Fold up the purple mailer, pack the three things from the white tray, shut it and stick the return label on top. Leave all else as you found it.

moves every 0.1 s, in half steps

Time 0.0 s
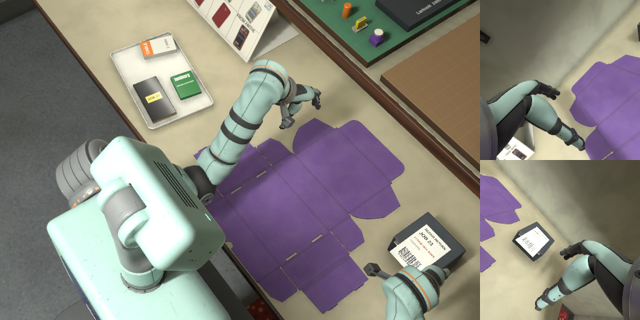C558 R589782345500600500581500559080t513490603i518589604m503590605e560787277 L537782450500600500419500441081t513510603i518411604m503410605e478792409

R497496500 L497498500
R497498500e519478477 L497500500e487502522
R497506500e547440440 L498506499e465506554
R498512499e556420427 L498512499e454508573
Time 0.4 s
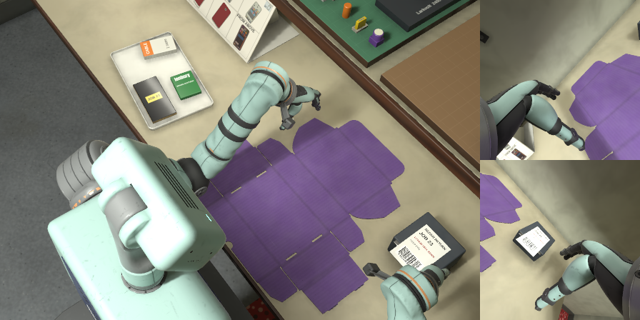C558 R589784346500600500581500558080t513490603i518589604m503590605e565781271 L538784450499600500419500441081t513510603i518411604m503410605e474793414

R498516499e551416438 L497516500e466512555
R498514499e541420453 L497516500e488516524
R498508499e531428466 L498510499e501516506
R497502498e522432476
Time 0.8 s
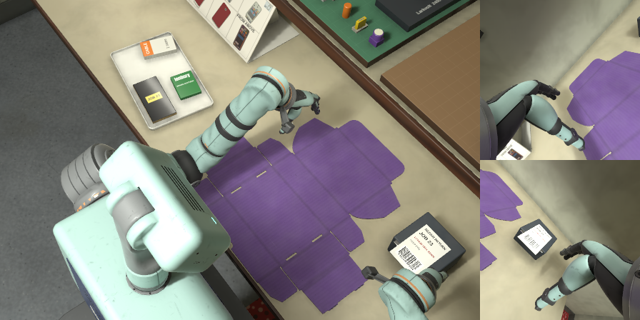C558 R589787346500600500581500559080t513490603i518589604m503590605e574764260 L538788450500600500419500441081t513510603i518411604m503410605e470796421

Re512454486 L496496499
hold
hold
hold
L498498499
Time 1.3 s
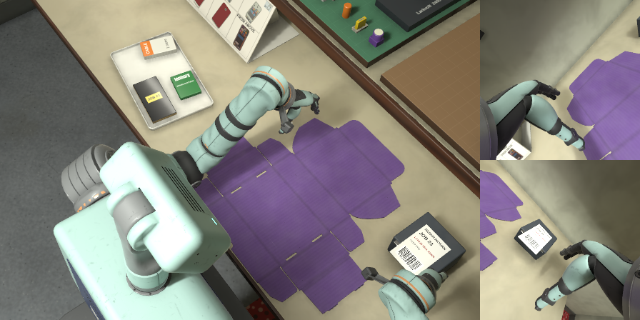C558 R589787346500600500581500559080t513490603i518589604m503590605e575758258 L537787450500600500419500441081t513510603i518411604m503410605e471796421

B499505500
R498496499 B496517500
B492532500
B489544500
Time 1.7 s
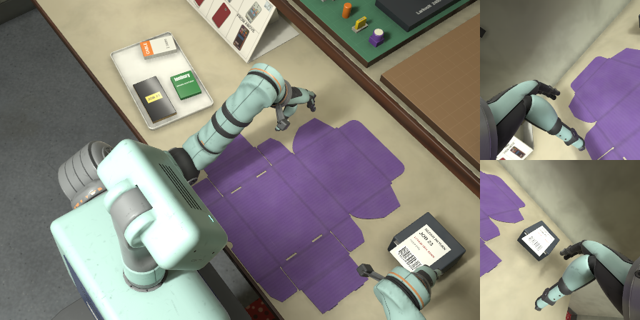C558 R585788349499600501581500559080t513490603i518589604m503590605e570758264 L533787453499600501419500441081t513510603i518411604m503410605e465796426

B488549500
B489547500
B490539500
B494525500
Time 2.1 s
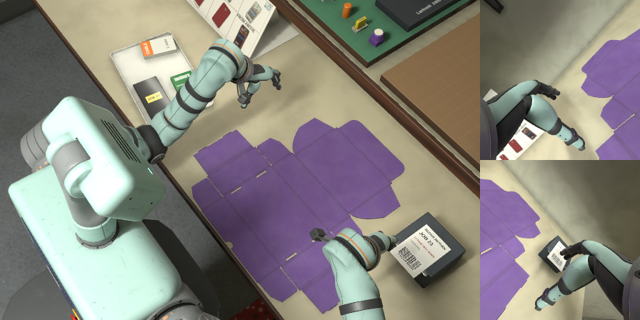C558 R566786365501600500581500559080t513490603i518589604m503590605e554758277 L514788469500600499419500441081t513510603i518411604m503410605e449796439

hold
hold
hold
hold
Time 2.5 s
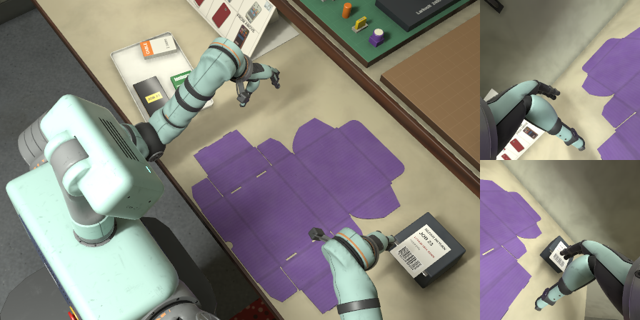C558 R566787365500600500581500559080t513490603i518589604m503590605e552758278 L515787469499600500419500441081t513510603i518411604m503410605e448796441

hold
hold
hold
hold
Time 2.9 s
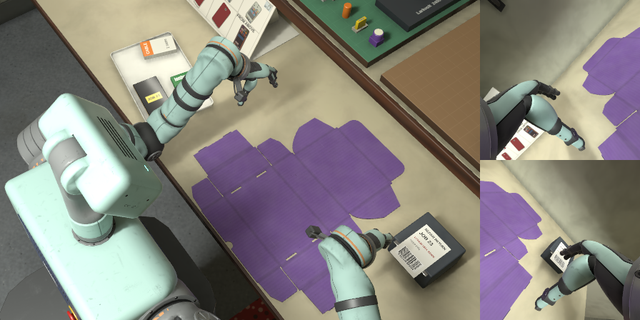C558 R565787366500600500581500559080t513490603i518589604m503590605e552758278 L514787470500600500419500441081t513510603i518411604m503410605e447796441

hold
hold
hold
Li499500500m500507500
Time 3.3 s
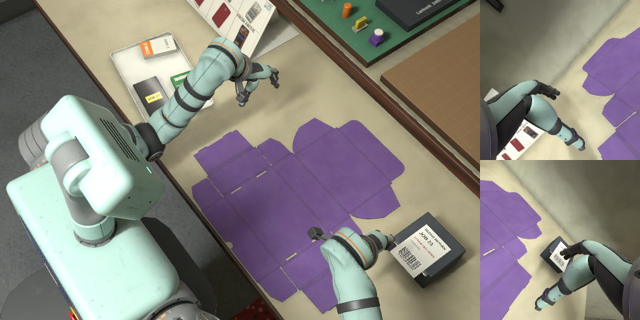C558 R566787365500600500581500559080t513490603i518589604m503590605e552758278 L515787469500600500419500441081t513510603i518411604m503410605e447796441

Li497500500m500525495
Li496500500m501545478
Li496500500m502545461
Lm501528463
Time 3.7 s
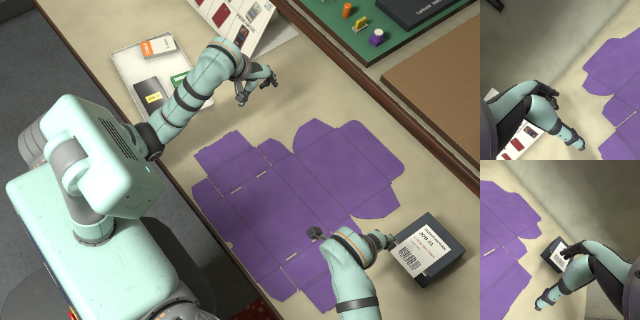C558 R566787365500600500581500559080t513490603i518589604m503590605e552758278 L514787469500600500419500441066t513510603i514411604m504453586e447796441

Lm500510478
Lm501502494
Lm500501497
R493502507500496500500 L492502494500504500500t500497501i500504501
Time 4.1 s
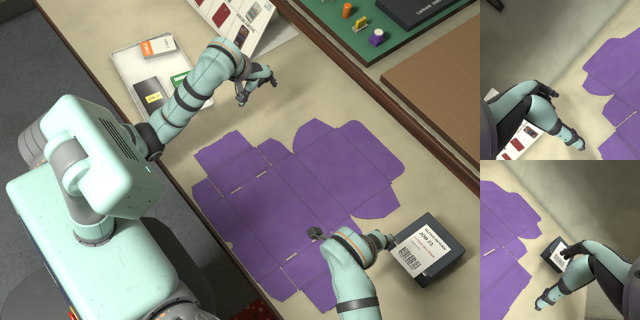C558 R566787365500600500581500559080t513490603i518589604m503590605e552758278 L514787469500600500419500441060t513511603i513412604m505463565e447796441

R476520534500476500500 L476522476500524497500t500492501i500508499
R458536563501456498500 L460542460501542496500t500489497i500512492m500500499
R450542575503450500500 L453548455501550496500t500489493i500510490
R447544575503448500500 L453550452498552496500t500489488i500510487
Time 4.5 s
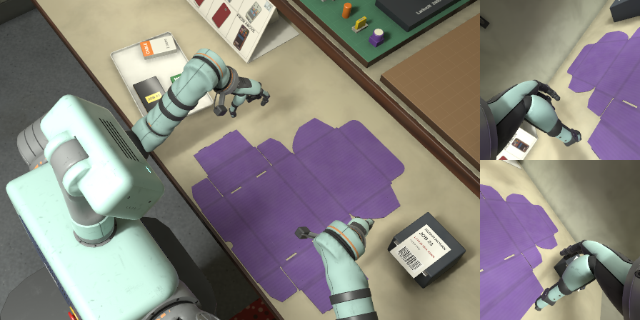C558 R558794377500600501562500578080t513490603i518589604m503590605e552767286 L508795462502600501406502465042t513499602i513426599m505464563e435803439

R451544573503448500500 L451550451498550496500t500490488i500510492
R451544573503448500500 L452550449498550496500t500488492e434528468
R451544573503448500500 L454550451498552496500t500495499i500503499m500500499e441524466
R451544573503448500500 L454552451498552496500t500500499i501502500m500499500e443520467
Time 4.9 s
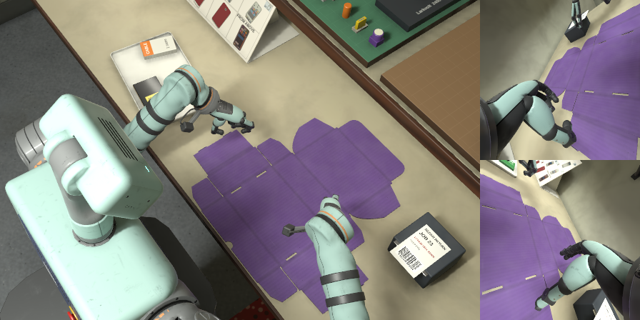C558 R548805393500600501527499596080t513490603i518589604m503590605e550776298 L498807451505600499400505503025t513487591i513435592m505464562e420809432

R451544573503448500500 L454552451498552496500t500497499i500501500m500499500e446516469
R450544575503448500500 L454550451498550496500t500493497i501507498m500500499e449512472
R451544573503448500500 L454550451498550496500t500501499i500501500m500501500e452508474
R453544574503448500500 L454552451498552496500t500499500e457506475
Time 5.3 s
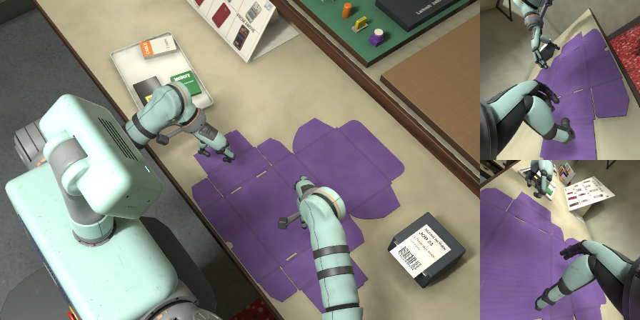C558 R537815410500600502487498599080t513490603i518589604m503590605e547781314 L488818440507600496409508540020t513484590i514440591m505463562e409812425

R453544574503448500500 L454552451500552497500m500500501e460504477
R456540567502454501500 L459544454500546497500t501499500e467502481
R474522538502472501500 L475524473500526497500
hold
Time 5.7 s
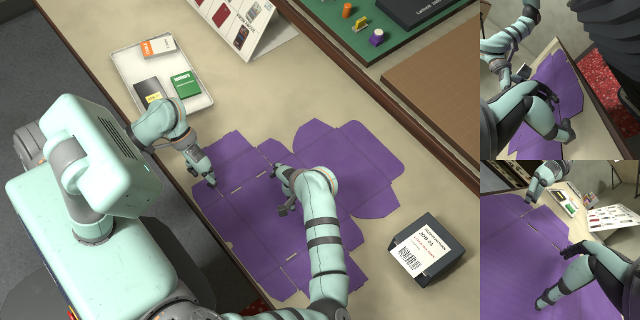C558 R529824423498600502457497590080t513490603i518589604m503590605e542783330 L480828432508599493425510565022t514485591i514437592m505463563e401813421

R500496497
L501496496499500502500
L500498497
hold
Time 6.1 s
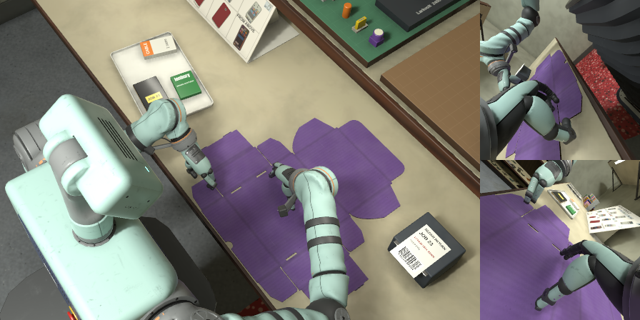C558 R529824423498600503456496590080t513490603i518589604m503590605e542783330 L480828431508599493426511566022t514485590i514437592m505463563e401813421

hold
hold
R498496496 L500494497
hold
